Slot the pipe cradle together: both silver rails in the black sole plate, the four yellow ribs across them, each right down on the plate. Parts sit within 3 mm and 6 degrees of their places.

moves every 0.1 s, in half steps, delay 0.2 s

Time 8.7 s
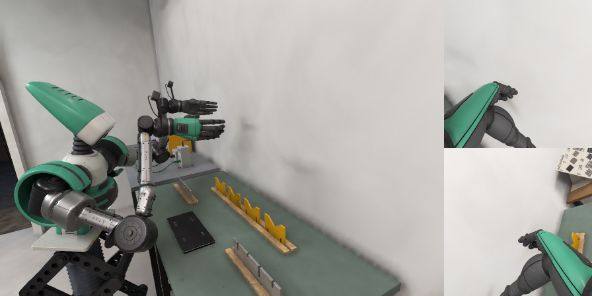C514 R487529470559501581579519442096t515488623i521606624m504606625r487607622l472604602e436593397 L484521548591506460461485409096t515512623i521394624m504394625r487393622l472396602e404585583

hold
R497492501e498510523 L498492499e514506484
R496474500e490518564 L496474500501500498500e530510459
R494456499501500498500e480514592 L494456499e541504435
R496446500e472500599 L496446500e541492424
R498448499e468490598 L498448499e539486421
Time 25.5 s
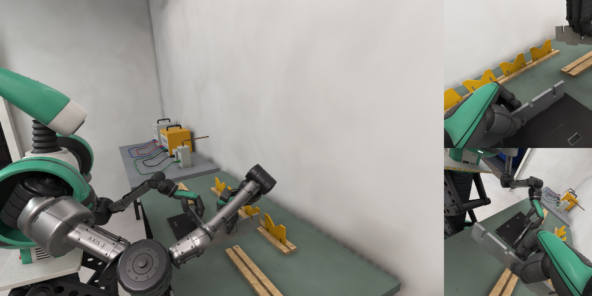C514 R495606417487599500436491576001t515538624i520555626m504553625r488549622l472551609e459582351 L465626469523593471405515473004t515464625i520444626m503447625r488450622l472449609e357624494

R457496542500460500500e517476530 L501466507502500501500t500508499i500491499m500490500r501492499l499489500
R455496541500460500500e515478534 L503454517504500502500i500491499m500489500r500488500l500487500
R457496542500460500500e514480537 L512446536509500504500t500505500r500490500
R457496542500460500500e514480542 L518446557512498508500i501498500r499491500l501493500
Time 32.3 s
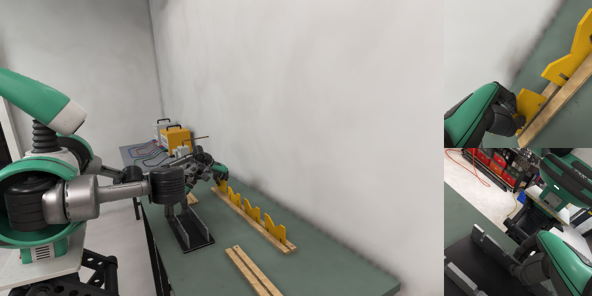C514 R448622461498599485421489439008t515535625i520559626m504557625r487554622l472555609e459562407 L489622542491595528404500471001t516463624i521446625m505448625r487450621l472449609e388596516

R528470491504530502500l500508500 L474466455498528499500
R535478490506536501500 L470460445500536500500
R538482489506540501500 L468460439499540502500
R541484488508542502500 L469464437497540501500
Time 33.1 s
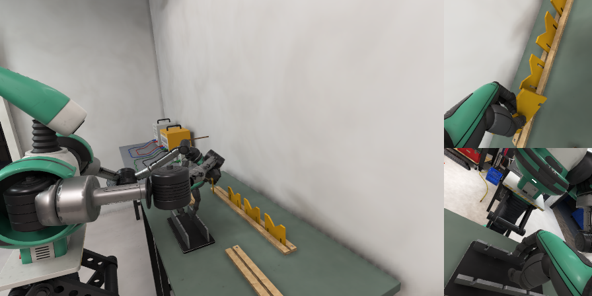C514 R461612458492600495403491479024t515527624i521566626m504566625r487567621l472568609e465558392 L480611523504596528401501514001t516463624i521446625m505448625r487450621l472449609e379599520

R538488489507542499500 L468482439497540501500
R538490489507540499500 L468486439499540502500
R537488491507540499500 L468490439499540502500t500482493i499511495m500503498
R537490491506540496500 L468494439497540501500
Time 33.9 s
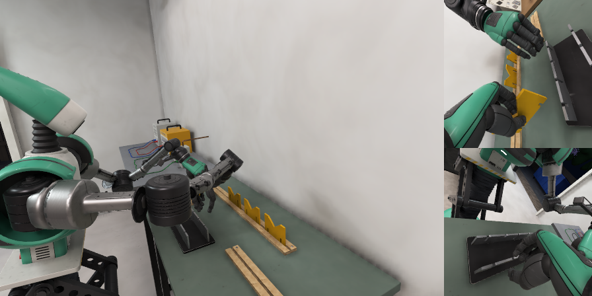C514 R477608455496600508406493534024t515527624i521566626m504566625r487567621l472568609e468557373 L468606499518596520423501564001t516463624i522446625m504448624r487450621l472449609e373602521

R537494491506540496500 L470500440499540502500
R537494491504540495500 L470500440497540501500
R537496491505540494500 L469502442498540504500
R535496492505540494500e495490463 L469504442498538504500
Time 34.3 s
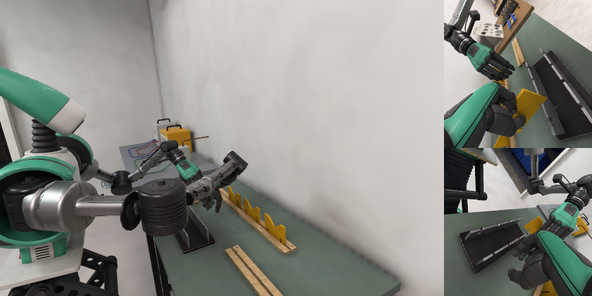C514 R483607454500599512418493556024t515527624i521566626m504566625r487567621l472568609e467556364 L463606488521597515441501581001t516463624i522446625m504448624r487450621l472449609e372602521

R535496490505540494500 L472506445499536502500
R537496491503542495500 L478512457499528502500
R537496491503542495500 L485514471499520502500
R536498493503540493500 L490514482499512502500
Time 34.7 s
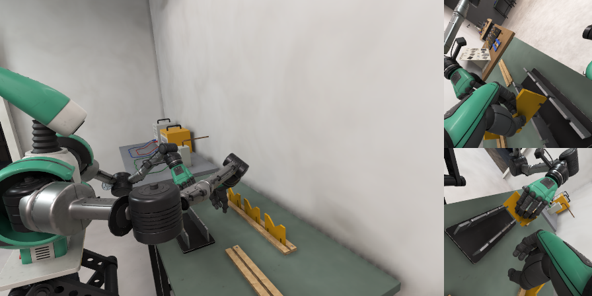C514 R492607452509599514439494579024t515527624i521566626m504566625r487567621l472568609e466555356 L456608475523597507467501594001t516463624i522446625m504448624r487450621l472449609e373604519

R536498493502540492500 L496510494
R536498493502540492500 L498504499
R536498494502540492500e494480484
R536500493501542494500
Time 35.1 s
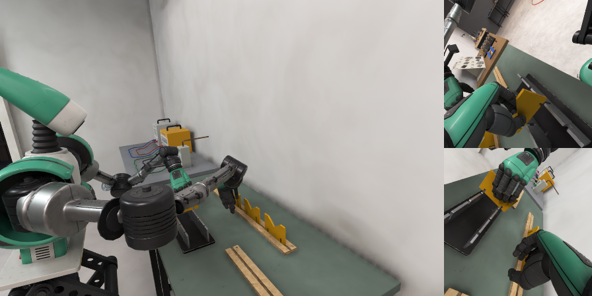C514 R499606450516598511461496592024t515527624i521566626m504566625r487567621l472568609e464554350 L455610472523597505474501597001t516463624i522446625m504448624r487450621l472449609e373605518

R536498494501542494500
R536500493499540493500 L500498500
R536498494499540493500
R536500494499540493500
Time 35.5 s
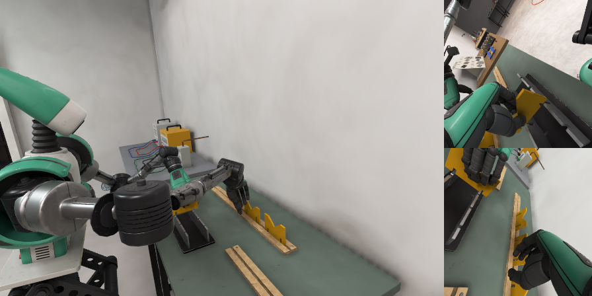C514 R507606449523597506489497599024t515527624i521566626m504566625r487567621l472568609e463550348 L454611472523597505474501597001t516463624i522446625m504448624r487450621l472449609e373605518

R537500495499542493500e501476512
R538502493496542494500
R538500493496542494500
R537502495496540494500
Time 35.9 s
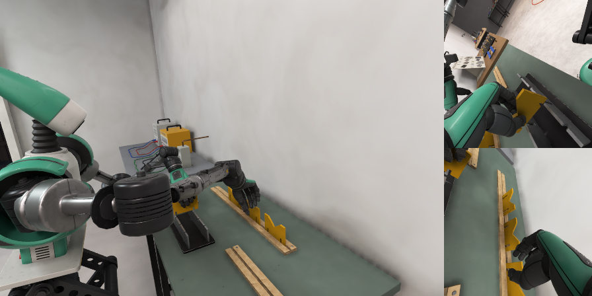C514 R516607447528596496520498598024t515527624i521566626m504566625r487567621l472568609e463547349 L455611472523597505474501597001t516463624i522446625m504448624r487450621l472449609e373605518

R537502495496540494500
R537502495496542494500 Lt499482493i499512495m500503499r501501500
R538504493496542494500
R537506495495542496500
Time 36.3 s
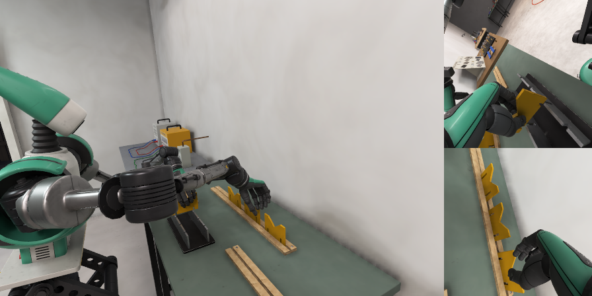C514 R524607445529594485547499588024t515527624i521566626m504566625r487567621l472568609e465544354 L455611472523597505474501597001t516463624i522446625m504448624r487450621l472449609e373605518

R537508495494540495500e508496550
R537506495494538495500e507498552
R536506494495536496500e504498548
R526504496496528498500
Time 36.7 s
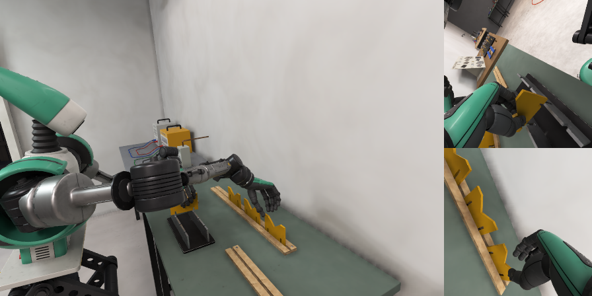C514 R532609444527593474570500571024t515527624i521566626m504566625r487567621l472568609e466544362 L455611472523597505474501597001t516463624i522446625m504447625r488449622l472449609e373605518

R515502496496518498500
R505500498
R503500499
hold
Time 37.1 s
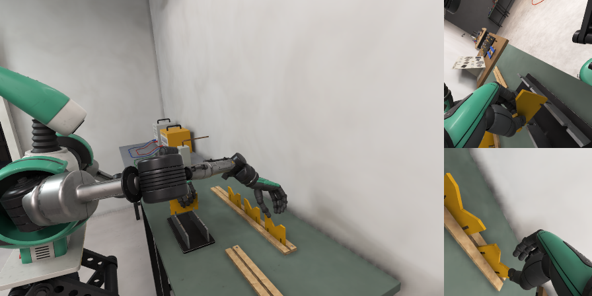C514 R536609443523592467581501558024t515527624i521566626m504566625r487567621l472568609e467544370 L455611472523597505474501597001t516463624i522446625m504447625r488449622l472449609e373604518

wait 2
R500508500 L499498497499498497500
R501518498501502498500 L497500497500494496500
R501536498 L495502496498492495500
R503548499 L495502496498492495500
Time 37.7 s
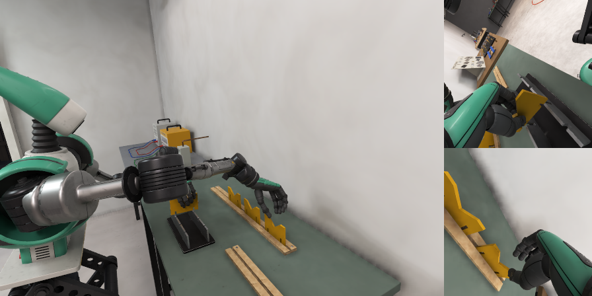C514 R537610443523592467581501558024t515527624i521566626m504566625r487567621l472568609e467544371 L455611472524597505474501596001t516463624i522446625m504447625r488449622l472449609e372605518

R502554501 L497504497498494495500
R501550498t500504500i500495500m500497500r500498500l500497500 L499506497499496497500
R500538500t500506500i500493500m500495500r500496500l500495500 L498510499
R500526500i500493500m500495500r500496500l500495500 L498512499
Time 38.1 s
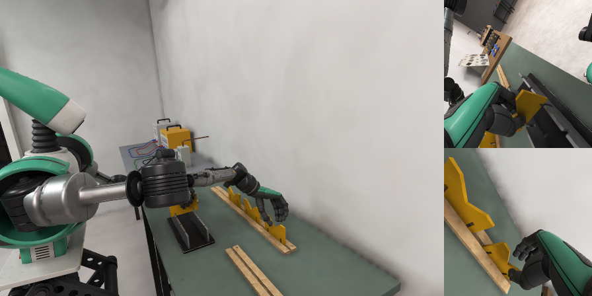C514 R537619443523591467582500557024t515527624i521566626m504566625r487567621l472568609e467549372 L454612471527596505469503595001t516463624i522446625m504447625r488449622l472449609e369606518

R499514502t499505500i500493500m500495500r500496500l500495500 L498516499
R498508499t499505500i500493500m500495500r500496500l500495500 L498518499
Rt500505500i500493499m500495500r500496500l500495500 L498520499
Rt500505500i500495499m500494500r500495500l501494500 L500524500
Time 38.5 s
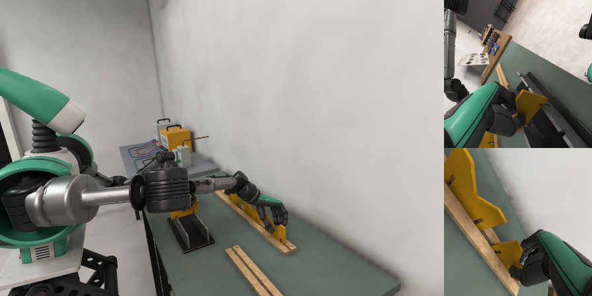C514 R537625443523591467582500557011t515533625i521558626m504561626r487563621l472563609e468552373 L454615471527596505468504595001t516463624i522446625m504447625r488449622l472449609e368607518

Rt500500499i500498499m500494500r500495500l501494500 L500528500t500483493r500503498
Rt500503499i500496499m500499499r500495500l500494500 L500530500
Rt501510497i499492498m500499499r500491500l500495500 L498526499
Rt502518494i499489496m500499498 L498522499
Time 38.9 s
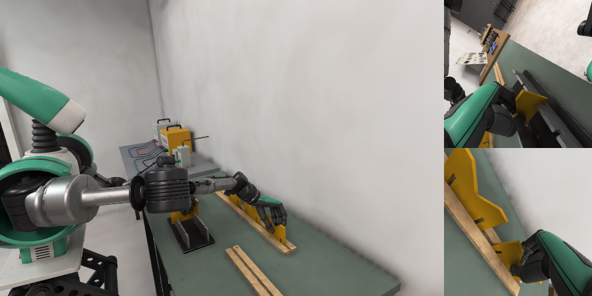C514 R537625443523591467582500557003t515536625i521555626m504554626r487557621l473555609e468552373 L454620471527596505468504595001t516463624i522446625m504447625r488449622l472449609e365609517

R500500500t502522492i499486495m500496498 L498522499t500482493r500500501
Rt502521492i499486494r501497498 L500512500
Rm500496498r501496498l500499500 Lr501502499
hold
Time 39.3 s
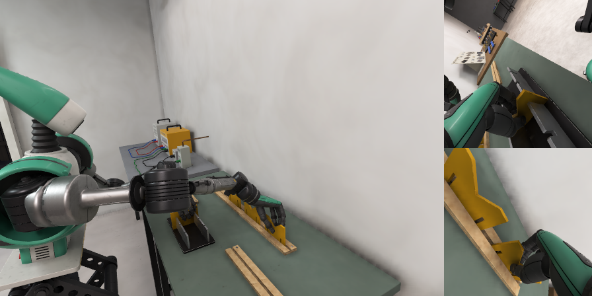C514 R537625443523591467582500557001t515538624i521554626m504553625r487550622l472551609e468552373 L454625471527596505468504595001t516463624i522447625m504448625r488449621l472449609e363610516

R500496500r501497499
R500490500
R500482500
R499474502e500482500
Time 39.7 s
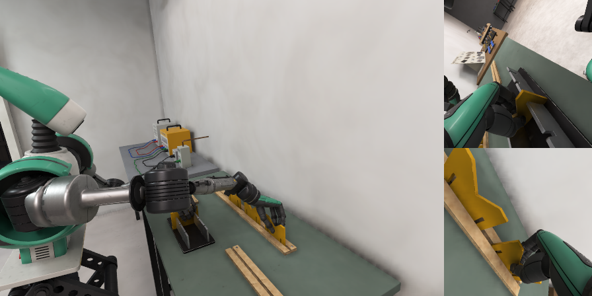C514 R537625443523591467582500558001t515538624i521554626m504553625r487550622l472550609e468552373 L454625471527596505468504595001t516463624i522447625m504448625r488449621l472449609e363610516

R499476502
R499482502
hold
R498494499
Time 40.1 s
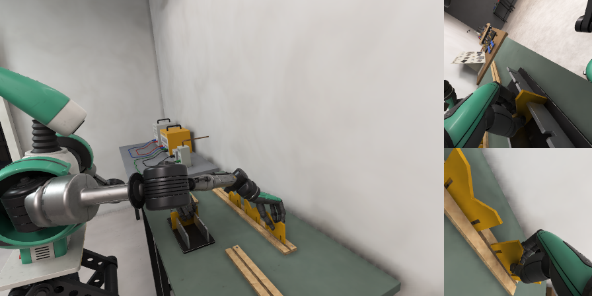C514 R537622443523591467582500558001t516538624i521554626m504553624r488550622l472550609e468550373 L454625471527596505468504595001t516463624i522447625m504448625r488449621l472449609e363610516

R498496499
hold
hold
hold
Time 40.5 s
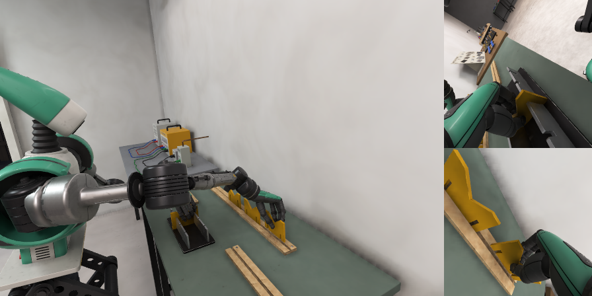C514 R537621443523591467582500557001t516538624i521554626m504553624r488550622l472550609e468549373 L454625471527596505468504595001t516463624i522447625m504448625r488449621l472449609e363610516

R491492500498496499500 L500502500t501487496i498509497m500502499r500501499
R480484500498490499500t500520492r500496498 L500500500t500495499i499503499m500501500r500501500
R465470499500480500500 Lt500501500i500499500m500499500r500499500l500499500
R453460501500470500500 L500498500t500501500i501499500l500498500
R442456502500464500500 L500492500t500502500i501498500m500498500r500498500l500497500
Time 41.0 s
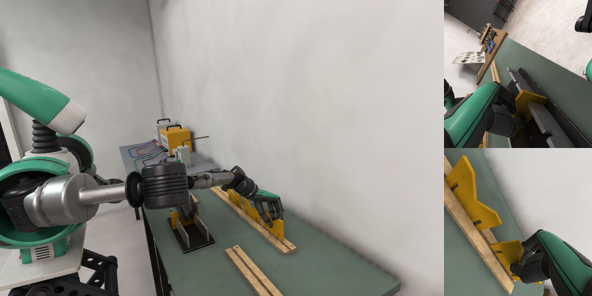C514 R536620443525591467580500560001t516538624i521554626m504553624r488550622l472550609e467548371 L454625471527596505468504595002t516464624i521446625m504447625r488449621l472449609e363610516

R437456502499462502500 L498480499t500502500i501498500m500497500r500497500l500497500
R436460499499462502500e487478446 L500460500501498498500t500505500i500494500m500492500r500491501l500494500
R436462499501460503500e487478452 L502448501501496498500t500507500i499491500m500489500r500487500l500486500
R436468499501460503500 L508446506500492500500i499492500r500490500
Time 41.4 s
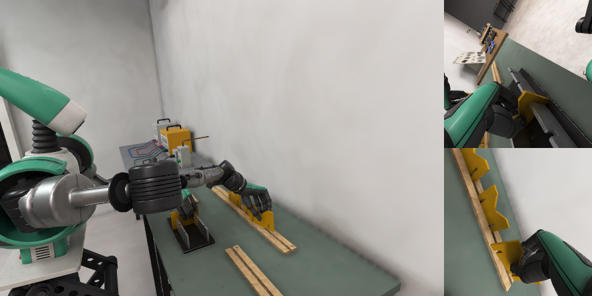C514 R524611443532591474562500579001t515538624i521554626m504553624r487550622l472550609e466544360 L454623471527596505468504595008t516466624i523443625m504444625r488446621l472446609e364610517

R436472499499460502500 L516452512500484500500t499503500i499495500r499494500l500491500
R436478499499460502500 L528464520501474498500l500496500
R437480502499462502500 L537474526502468496500
R437486502499462502500 L541482530502464496500m500499500r500499500
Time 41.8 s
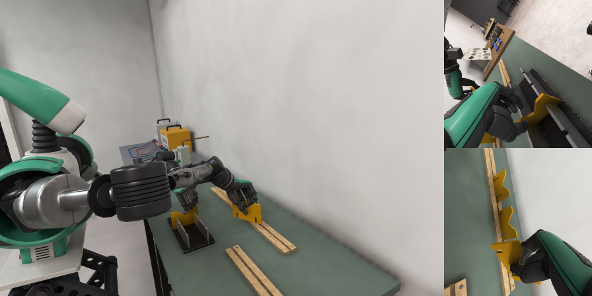C514 R513606443537591483541501591001t515538624i521555626m504553624r487550622l472550609e463541350 L456614472527596507462504593023t515472624i522435625m504435625r488435621l472433609e368607518

R437488502500460500500 L543486531503462497500
R438492500500460500500e486498469 L543488531503462497500
R439494498499460502500e488498474 L544488529503462497500e526498488
R439498498499462502500e489500477 L543490531503462497500
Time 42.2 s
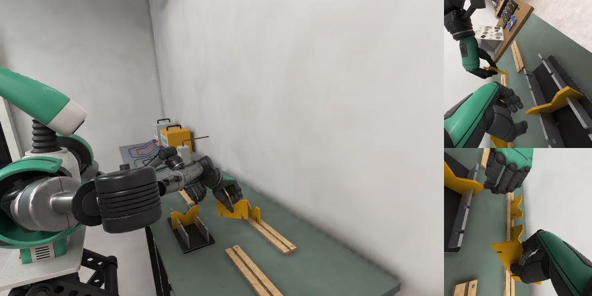C514 R499603444540591494511501599001t515538624i521555626m504553624r487550622l472550609e460541343 L465610479525595516439503579024t515473624i521434625m504434625r487433622l472431609e372606517

R438502500499462502500t499520492i499485494m500497499e491508481 L541494530503462497500
R438498500499462502500e490504482 L543492531503464497500
R438502500499460502500e493508486 L544494529503464497500
R439504498500460500500e494510489 L543496531503462497500
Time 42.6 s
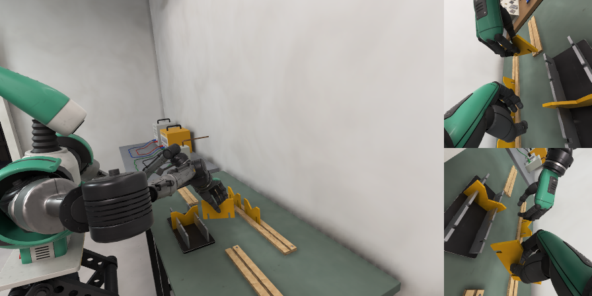C514 R487603445540592505484502599001t515538624i522554626m504553625r487550622l472550609e458541338 L474608485521595524420502560024t515473624i521434625m504433625r487433622l472431609e378604515

R441508499498460499500e497510492 L543494531505462498500
R441512499498462499500e500510496 L543496531505462498500
R444518498499464502500e501512498 L544498529504462500500
R456520500499472502500 L546500530503462499500
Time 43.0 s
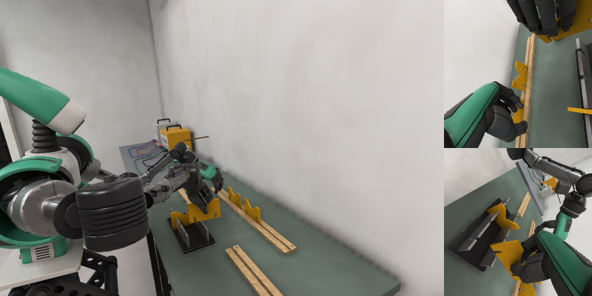C514 R475604445537592515458502591001t515538624i522554626m504553625r487550622l472550609e457543335 L483607492514594531407502538024t515473624i521434625m504433625r487433622l472431609e384602512

R471520500499480502500 L545498532503464499500
R482518501 L545502532504464500500e536470488
R491512500500496500500 L545502532504462500500e538460493
L547504532504462500500e541460488
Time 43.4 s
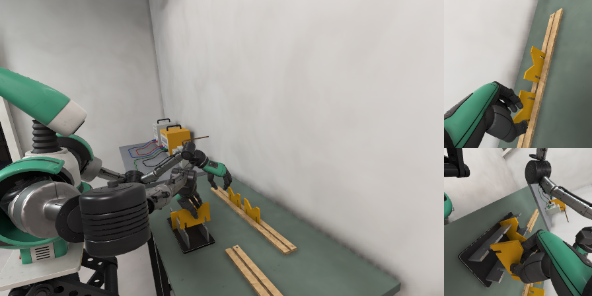C514 R467609445533592521442502582001t515538624i522554626m504553625r487550622l472550609e457545335 L492607498505593536401501512024t515473624i521434625m504433625r487433622l472431609e392599508

R498502499 L545506532504462500500e541464477
L542510528504466500500
L538508526503468499500
L528508520502476501500
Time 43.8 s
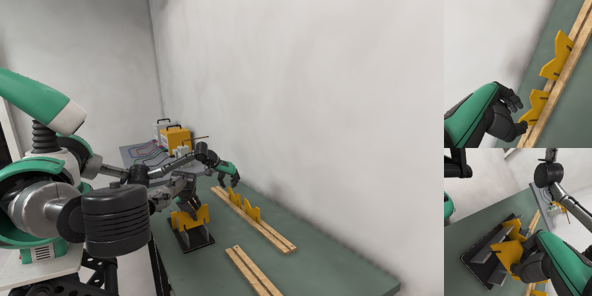C514 R466610445533592521442502581001t515538624i522554626m504553625r487550622l472550609e457546336 L500609505494592539401500486024t515473624i521434625m504433625r487433622l472431609e400591505

Rr501495498 L518506513502484501500
hold
L501500503501498498500
hold
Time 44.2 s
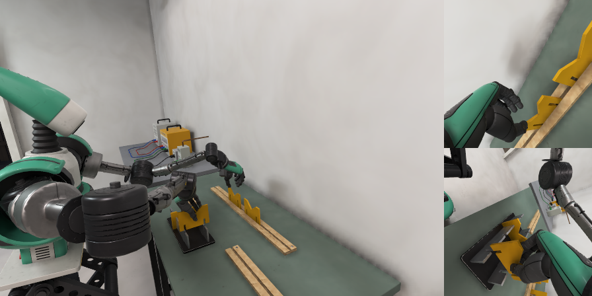C514 R466610445533592521442502581001t515538624i522554626m504553625r487550622l472550609e457546336 L506610508488591539404500471024t515473624i521434625m504433625r487433622l472431609e407585500

hold
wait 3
L502498501
hold
hold
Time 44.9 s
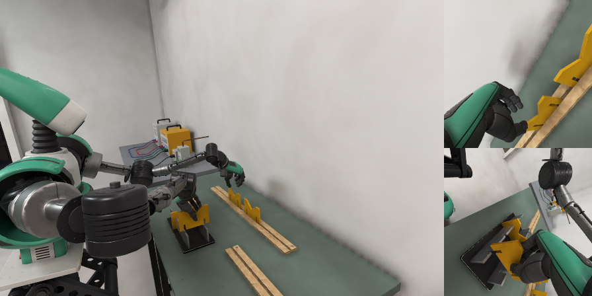C514 R466610445533592521442502581001t515538624i522554626m504553625r487550622l472550609e457546336 L506610509488591539404500471024t515473624i521434625m504433625r487433622l472431609e407585500

hold
R498500499 L498508499
R498502499 L496518498
R498506499 L496536498
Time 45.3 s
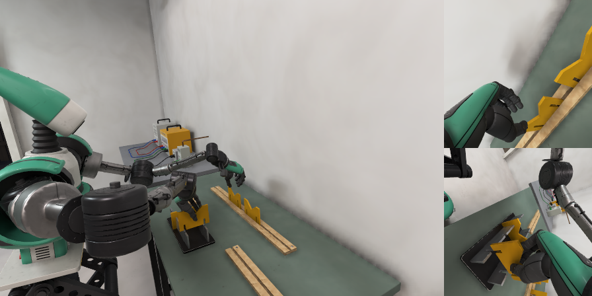C514 R466610445533592521442502581001t515538624i522554626m504553625r487550622l472550609e457546336 L506610509488591539404500471024t515473624i521434625m504433625r487433622l472431609e407585499

R498506499 L498546499
R498512499t498519493i498484494r501494497 L498554499500502500500
R498516499 L498550499t500497500i500502500m500502500r500503500l501503500
R498520499 L499540502t500495500i500504500m500504500r500505500l501506500
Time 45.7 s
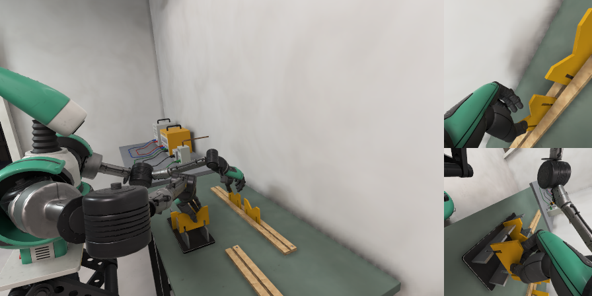C514 R466612445533592521442502581001t515538625i522554626m504553625r487550622l472550609e457546336 L506618509488591539404500471024t515473624i521434625m504433625r487433622l472431609e406588499

R498522499 L500528500t500495500m500504500r500505500
R498522499t498521492m500499500 L500516500t500496500i500504500m500504500r500505500l500505500
R500520500 L498510499t500496500i500504500m500504500r500505500l500505500
R500522500 Lt500496500i500504500m500504500r500505500l500505500
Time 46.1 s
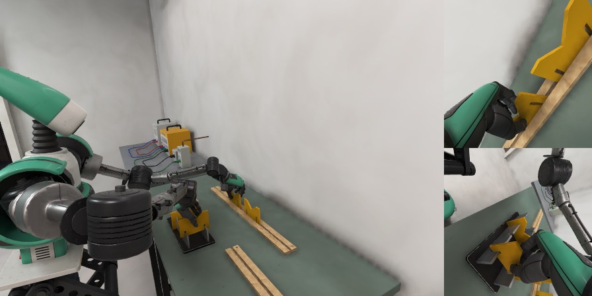C514 R466617445533592521442502581001t515537625i522553626m504552625r487549621l472550609e458548336 L506625509489591539404500471016t515468624i521438625m504437625r487438622l473437609e404591498

R499528497 Lt500496500i500505500m500504500r500505500l500505500
R499526497 L500500500t500495500i500505500m500504500r500505500l500505500
R499522497 Lt500495500i500505500m500504500r500505500l500505500
R500514500 Lt500500499i499500500m500504500r500504500
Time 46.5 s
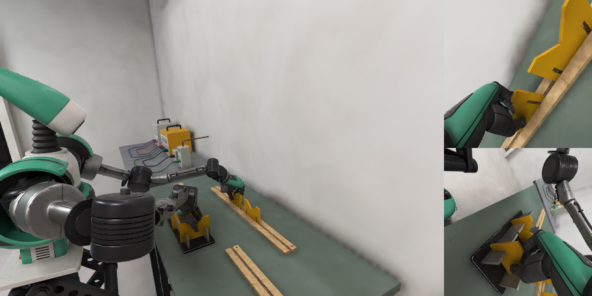C514 R466622445533592521442502581001t515537625i522554626m504553625r487549621l472550609e459549337 L505626509489591539404500471006t515464624i521443625m504442625r487444622l473443609e404591498

R500510500 Lt500500499m500505500r500501500
Lt500497499i500502499m499500500r500501500l500501500
Lt501488497i500507498m500500499r500502499l500502500
Lt502481494i500510497m500502498
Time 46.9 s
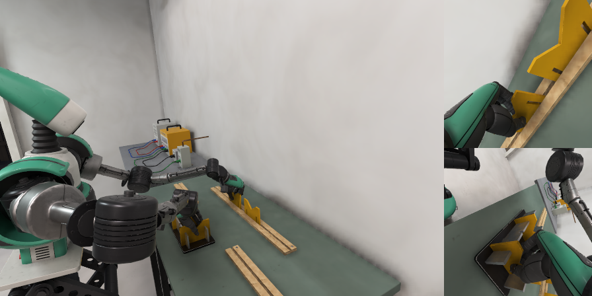C514 R466625445533592521442502581001t515537625i522553626m504552625r487548621l472550609e459551338 L505626509489591539404500471004t515465624i521444626m504447625r487448622l473447609e404591498

L500498500t502478492i499512496m501504498r501503498
L500494500
L500490500i499512495
L503482499m500504498
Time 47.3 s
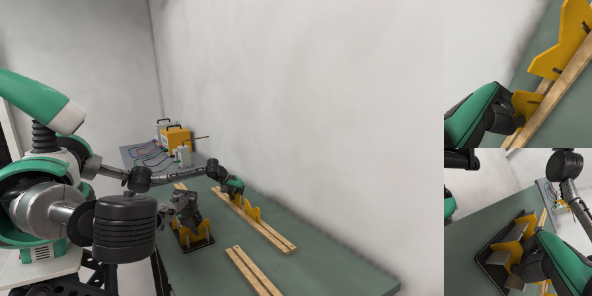C514 R466625445533592521442502581001t515537625i522553626m504552625r487548621l472550609e459551338 L505626509489591539404500471001t515462624i521445626m504446625r487448622l472449610e404591498

L503476499r500502499
L501478498499500502500
L500482500
L500488500
